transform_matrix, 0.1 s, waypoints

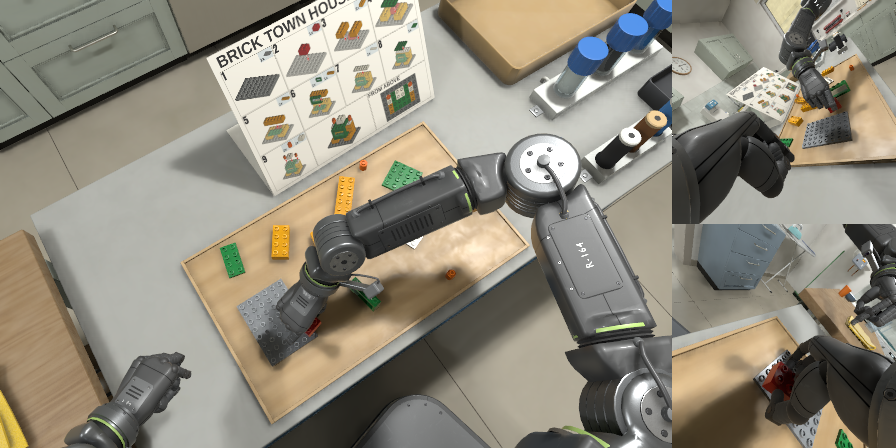R 459 -53 897, 0 0 -100, -4 100 0, 16, tips 14 19 91, 15 58 91, 5 37 55, -8 34 50, -18 33 45. L 526 136 977, 2 -32 -95, -33 89 -31, 0, tips 17 -37 68, 15 -40 105, 5 -37 62, -8 -34 55, -19 -32 50. Base. Camera 323 29 1733, 25 -28 -93, -73 -68 1
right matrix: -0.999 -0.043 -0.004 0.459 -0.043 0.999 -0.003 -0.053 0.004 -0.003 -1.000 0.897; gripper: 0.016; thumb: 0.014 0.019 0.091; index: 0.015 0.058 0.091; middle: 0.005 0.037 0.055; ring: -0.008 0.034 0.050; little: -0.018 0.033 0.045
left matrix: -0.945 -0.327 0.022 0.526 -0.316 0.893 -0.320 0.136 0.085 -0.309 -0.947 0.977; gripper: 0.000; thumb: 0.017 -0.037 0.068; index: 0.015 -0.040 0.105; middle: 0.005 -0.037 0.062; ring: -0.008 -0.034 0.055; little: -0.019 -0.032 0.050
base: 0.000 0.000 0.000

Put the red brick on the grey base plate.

right matrix: -0.995 0.102 0.003 0.495 0.102 0.995 0.001 -0.041 -0.003 0.001 -1.000 0.898; gripper: 0.002; thumb: 0.014 0.024 0.088; index: 0.016 0.050 0.088; middle: 0.005 0.037 0.053; ring: -0.008 0.034 0.048; little: -0.018 0.033 0.044
left matrix: -0.943 -0.333 0.020 0.527 -0.322 0.892 -0.317 0.136 0.088 -0.305 -0.948 0.977
